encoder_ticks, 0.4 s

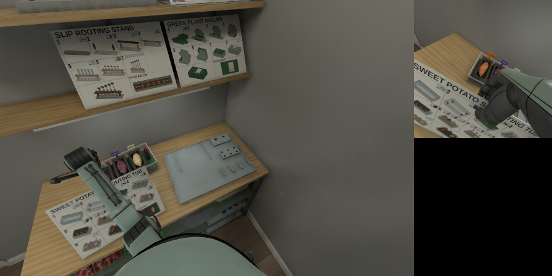R joints -34 33 89 -2 -103 20, 580 358 251, -33 0 -94, 92 24 -32, 21, tips 19 36 149, 31 76 150, 9 76 150, -14 49 78. Torso joints 826. Base. Camera 108 -22 948, 68 -19 -71, -27 -96 0
1667,2418,3064,2021,875,2280,21,19,36,149,31,76,150,9,76,150,-14,49,78,826,0,0,2048

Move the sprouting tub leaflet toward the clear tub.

1671,2456,3047,2022,854,2275,43,19,24,149,31,88,150,8,89,150,-14,49,79,826,0,0,2048
